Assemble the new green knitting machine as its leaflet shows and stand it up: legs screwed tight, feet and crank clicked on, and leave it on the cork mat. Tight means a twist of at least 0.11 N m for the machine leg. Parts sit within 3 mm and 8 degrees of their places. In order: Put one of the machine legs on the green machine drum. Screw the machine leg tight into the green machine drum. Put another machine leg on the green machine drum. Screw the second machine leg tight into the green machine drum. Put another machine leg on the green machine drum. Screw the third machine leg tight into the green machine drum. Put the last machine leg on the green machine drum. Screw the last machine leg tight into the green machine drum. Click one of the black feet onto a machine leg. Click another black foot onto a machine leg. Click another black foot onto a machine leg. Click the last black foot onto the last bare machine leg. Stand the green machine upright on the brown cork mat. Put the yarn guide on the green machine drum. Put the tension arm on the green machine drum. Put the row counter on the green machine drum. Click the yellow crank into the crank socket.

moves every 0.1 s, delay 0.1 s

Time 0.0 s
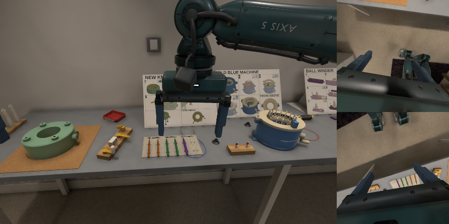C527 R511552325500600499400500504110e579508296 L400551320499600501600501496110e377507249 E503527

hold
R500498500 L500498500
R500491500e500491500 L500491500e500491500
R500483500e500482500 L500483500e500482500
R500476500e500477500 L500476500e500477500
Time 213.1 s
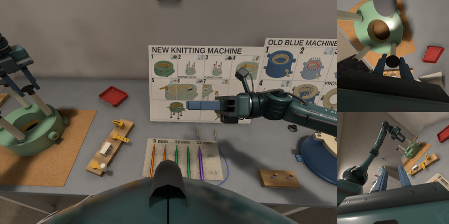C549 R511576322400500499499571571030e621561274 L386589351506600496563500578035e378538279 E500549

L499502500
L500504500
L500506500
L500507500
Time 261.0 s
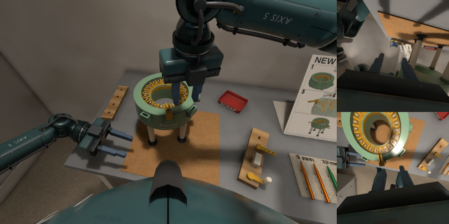C549 R512571322500600504597499526037e585530310 L468615316595524481520499598049e384581263 E500549

R549521501499485499500
R550530501499485499500
R548535501499485499504
R546536501499485499500
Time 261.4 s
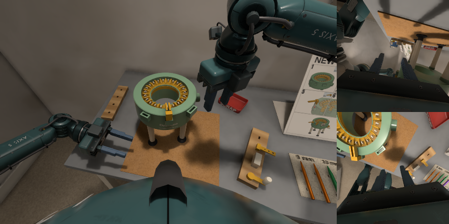C549 R532578322500600503588499547039e603536300 L468615316595524481520499598049e383581263 E500549

R546536501499485499500
R546535501500485499500
R545535502500486499504
R545535501499485499500
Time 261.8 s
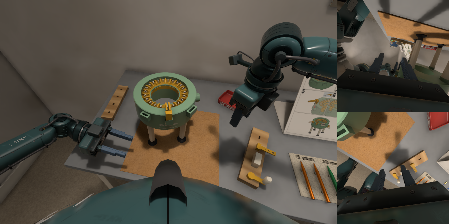C549 R551593323500600502576499565043e617543287 L468615316595524481520499598049e383581263 E500549

R546535501499485500500
R547536501500485500500e517500469
R544536501500485499503e513501474
R533534502500489499500e507504484
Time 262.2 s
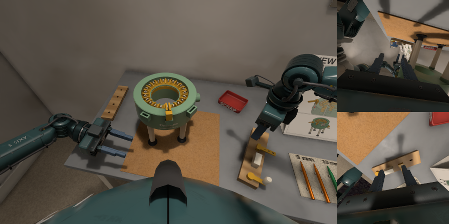C549 R571609323500600501560500580047e626545273 L468615316595524481520499598049e383581263 E500549

R522534501500493500500
R510521500500497500500
R503507500
hold
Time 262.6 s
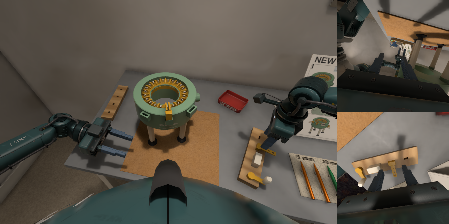C549 R581622323500600500550500586050e628547268 L468615316595524481520499598049e383581263 E500549

hold
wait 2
R499500500
hold
hold
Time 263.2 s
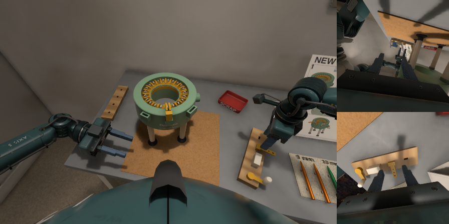C549 R581622324500600500550499586050e628547268 L468615316595524480520499598049e384581263 E500549

hold
R499510499500499500488
R499520498
R500522498
R500519500
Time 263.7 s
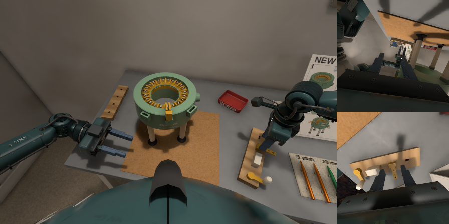C549 R581626323500600500549500587039e628549269 L468615316595524480520499598049e384581263 E500549

R500516500
R500514500
R500508500
R500503500
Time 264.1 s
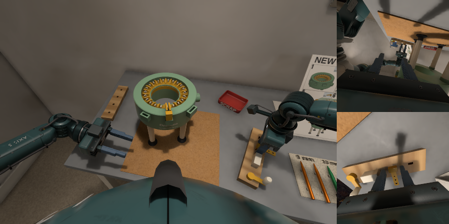C549 R581633323500600500549500587038e627551270 L468615316595524480520499598049e384581263 E500549

hold
R500500500500500500475
hold
hold
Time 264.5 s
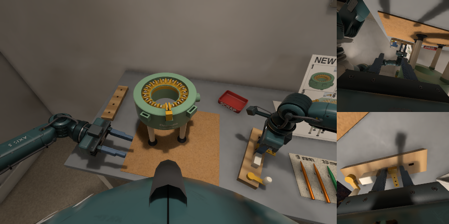C549 R581634323500600500549499587032e626552270 L468615316595524480520499598049e384581263 E500549

hold
hold
hold
R497483500500501500500
R491466500500504500500
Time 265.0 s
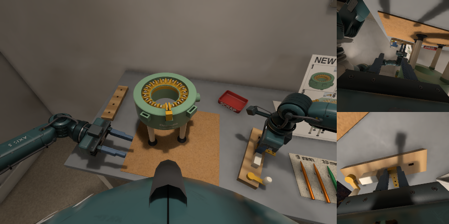C549 R581634323500600500550499587023e626552270 L468615316595524480520499598049e384581263 E500549

R478460500500510501500
R465464500499517501500
R458465501499520500500
R456465501499521500500e484493530
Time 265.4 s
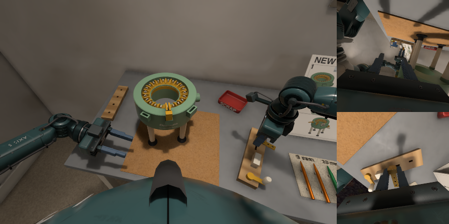C549 R572619323500600500562500579023e626549273 L468615316595524480520499598049e384581263 E500549

R455464501499521501500e480493532
R456465500499521500500e478495532
R456465500499521500500e476494532
R457465501499521501500e474490531
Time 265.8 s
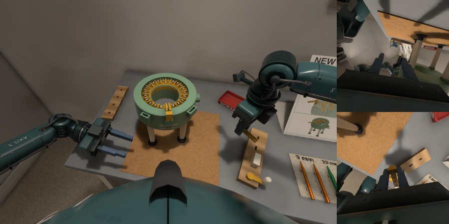C549 R553604323500600499583500556023e618547286 L468615316595524480520499598049e384581263 E500549

R456463501499521501500
R455464501499521500500
R455464500499521500500
R456464500499521500500
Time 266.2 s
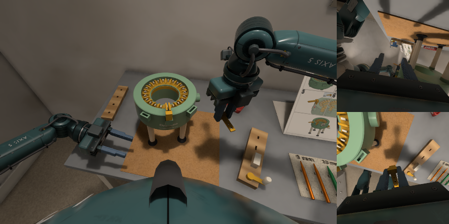C549 R532586324499600498597501525023e601540302 L468615316595524480520499598049e384581263 E500549

R455464501499521500500
R454465501499521501500e459471519
R453469500499521501500e460465514
R453475500499521500500
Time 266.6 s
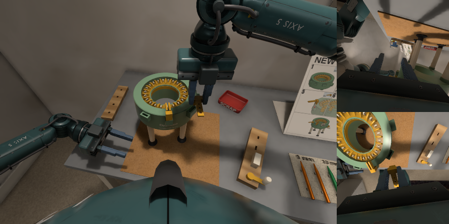C549 R515573324499600497600501499023e588532309 L468615316595524480520499598049e384581263 E500549

R453487501499521500500
R455500502499521500500
R456515501499521500500
R459525501499520500500
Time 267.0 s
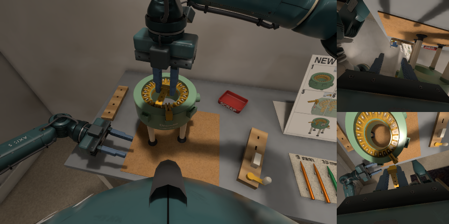C549 R496567324499600496595500468023e569524313 L468615316595524480520499598049e384581263 E500549

R470531501500514501500
R483531501500507501500
R494521500
R499508500
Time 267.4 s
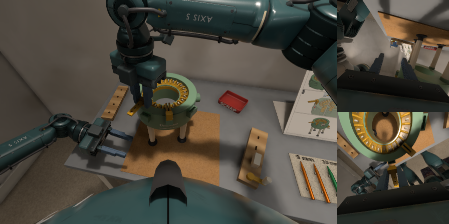C549 R483579324498600495586499449023e558529315 L468615316595524480520499598049e384581263 E500549

R500501500501500500500
hold
hold
R501503500
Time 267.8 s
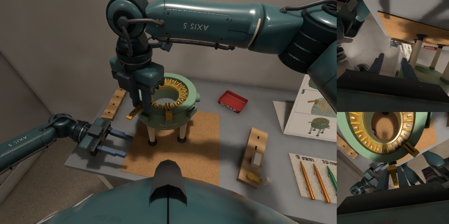C549 R482581324498600496586500449023e557530315 L468615316595524480520499598049e384581263 E500549

R501506501
R501507501
R500506501500501500500
R500506500
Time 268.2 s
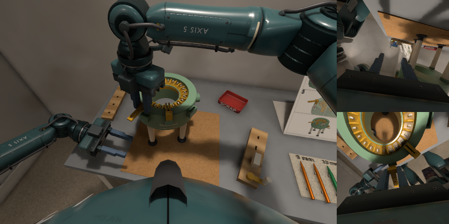C549 R482583324498600496586500449023e558531315 L468615316595524481520499598049e384581263 E500549

R500507500
R500507500
R500506500
R500504500
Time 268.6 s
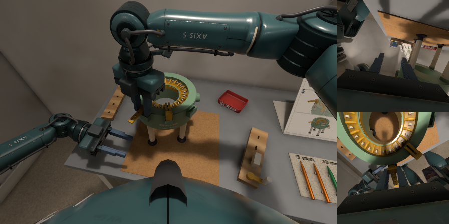C549 R482585325498600496585500448023e558533315 L468615316595524480520499598049e384581263 E500549

hold
hold
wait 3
R501500500
hold
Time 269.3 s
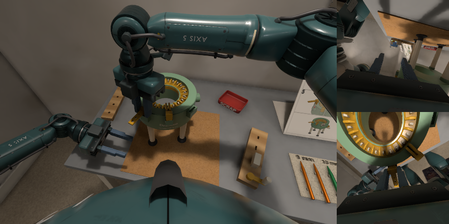C549 R482586324498600496585500448023e558533315 L468615316595524480520499598049e384581263 E500549

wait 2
R501501501
R500503501
R500506501
R500507500
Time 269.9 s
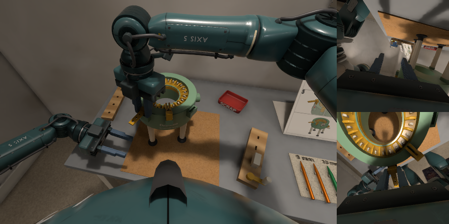C549 R483587325498600496585500448023e558533315 L468615316595524481520499598049e384581263 E500549

R501506500
R501505501
R500506501
R500507501
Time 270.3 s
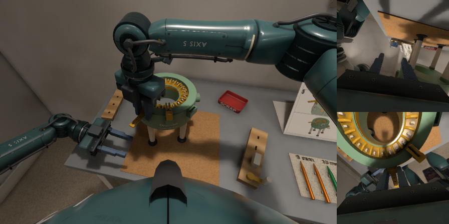C549 R483589324498600496585500448023e558535315 L468615316595524481520499598049e384581263 E500549

R500500500
hold
hold
hold
